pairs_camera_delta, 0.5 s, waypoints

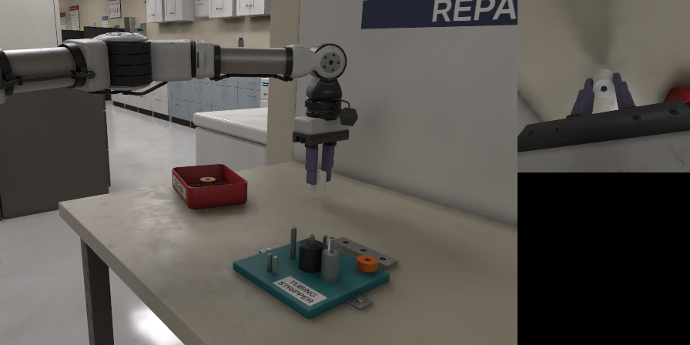R 120 8 897, -2 96 27, -78 15 -60, 30. Camera 292, 2 -96 -26

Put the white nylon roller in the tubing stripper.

position x=-21 y=-29 z=-98 rotation rx=+0.0 ry=-0.2 rz=-0.2 grip=-30
